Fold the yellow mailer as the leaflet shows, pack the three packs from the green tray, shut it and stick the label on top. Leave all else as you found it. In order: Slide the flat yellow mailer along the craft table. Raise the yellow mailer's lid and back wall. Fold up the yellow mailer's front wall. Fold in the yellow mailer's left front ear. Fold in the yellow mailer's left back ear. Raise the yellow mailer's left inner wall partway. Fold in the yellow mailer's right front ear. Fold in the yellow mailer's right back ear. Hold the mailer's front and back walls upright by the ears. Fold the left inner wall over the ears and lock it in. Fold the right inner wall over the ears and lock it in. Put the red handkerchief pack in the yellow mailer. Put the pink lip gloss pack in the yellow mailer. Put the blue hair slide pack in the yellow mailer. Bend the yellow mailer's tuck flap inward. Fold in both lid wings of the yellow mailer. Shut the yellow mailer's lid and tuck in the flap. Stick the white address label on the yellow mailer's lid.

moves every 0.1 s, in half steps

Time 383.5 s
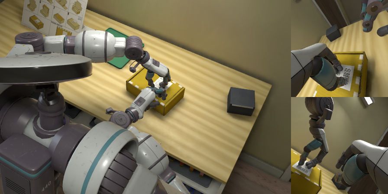C551 R528805486559568544545427552016t521540653i530576655m506576655e555816362 L528825523500600500400500504020t521462653i529422655m506422655e389762522

R510486473493502505500 L475500470
R505494483 L478526476
L490536488
L500526500
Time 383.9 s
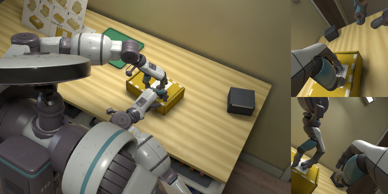C551 R528803482558570542546429554016t521540653i530576655m506576655e557814360 L524827520501600501400501505019t521462653i530422654m506423654e385763521

hold
Lm500498500
hold
Li499499501m500498501
hold
Lm500498501
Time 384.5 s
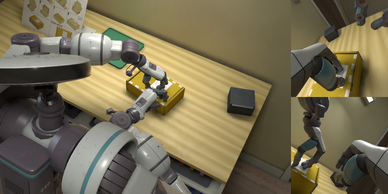C551 R528804482558570542546429554016t521540653i530576655m506576655e557815360 L525827519501600500400501505020t521463653i529423654m506422654e385763521

Li500498501
Lt501498500
R502500502 Li500497501
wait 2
Li500497501
Li500496501m500498501
L498504502
L498474502
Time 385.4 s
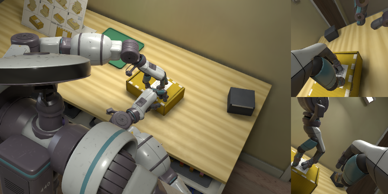C551 R528803482558570542546429554016t521540653i530576655m506576655e557815360 L524827519501600500400501505020t521462653i530422655m506421655e385763521

L489442508
L468416521t500501500i500501500m500501500
L442420535i500502499e446450509
L426434543i500502499e435452504
